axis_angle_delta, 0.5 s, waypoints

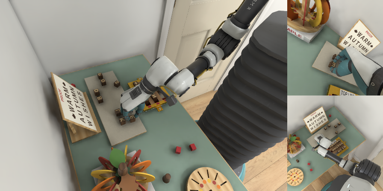R 452 -327 37, 0 0 -100, 91 -40 0, 7, tips 15 31 125, 15 63 126, 7 44 74, -10 40 66, -22 39 60. Base. Camera 707 -90 597, -50 -38 -78, -68 73 8

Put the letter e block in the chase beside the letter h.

position: -0.1 0.0 0.9; gripper: 0.0; thumb: 0.1 1.4 -0.5; index: 0.2 -1.4 -0.4; middle: 0.0 0.0 -0.5; ring: 0.0 0.0 -0.5; little: 0.1 0.1 -0.5
base: 0.0 0.0 0.1
